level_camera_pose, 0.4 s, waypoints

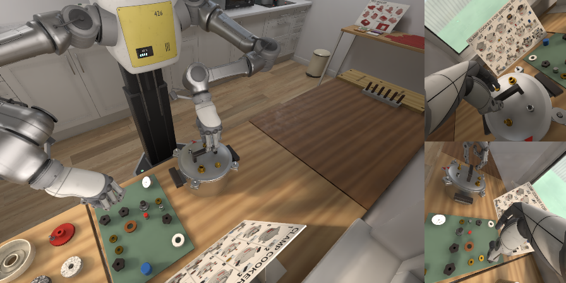R -274 489 256, -2 100 0, 100 2 3, 19, tips 16 26 122, 17 75 123, 7 47 80, -11 43 71. L -10 504 489, 1 100 -2, -47 2 88, 32, tips 15 -27 135, 26 -75 136, 7 -75 136, -11 -43 71. Base. Camera 703, 1 71 71, 100 -2 0
R432622314498600500600502503019t500500500i500500500m500500500r500500500 L498626372501600498453502588032t500500500i500500500m500500500r500500500 B500500500

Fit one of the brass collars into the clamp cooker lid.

R423653309491600500600509500019t500499499 L528619391500600499486501599032
